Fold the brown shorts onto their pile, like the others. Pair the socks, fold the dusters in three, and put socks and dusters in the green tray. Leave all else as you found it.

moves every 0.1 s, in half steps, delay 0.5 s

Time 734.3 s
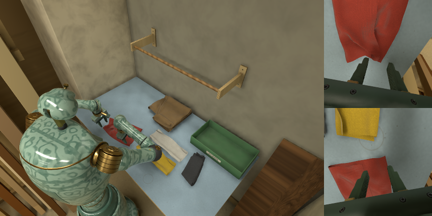C545 R430778455505599509454510412042e481742404 L383775490504599509442510419043e308720492

R493512495494498502500 L499520498496472501500
R495508497 L499512498496480501500
R499504498498500501500 L500506500497490500500
hold
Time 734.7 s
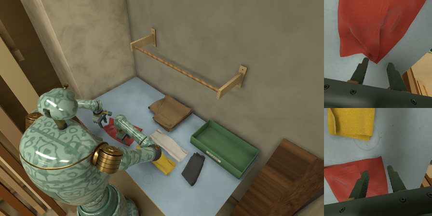C545 R428780453501600503455503411042e480742404 L382779489501600503468503405043e309721492

L499500498500500500500
L499498498
hold
L500490497
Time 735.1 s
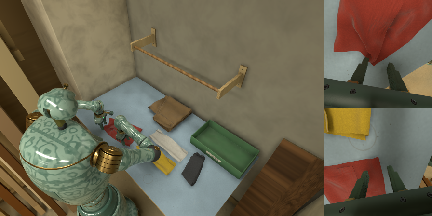C545 R427782453500600500456500410042e479743404 L382782489500600500483500401043e310722491

R500502500 L502482493500500500497
L503482488
R500504500 L503488482
R500504500 L507496474500498500500
R500504500 L509504467
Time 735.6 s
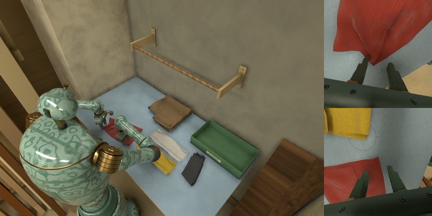C545 R427782453500600500456500410042e479743404 L382782489500600500484500401043e309722491

R500504500 L508508468
R500506500 L506512475500498500500
R500508500 L504518486
R500508500e494512492 L501524494
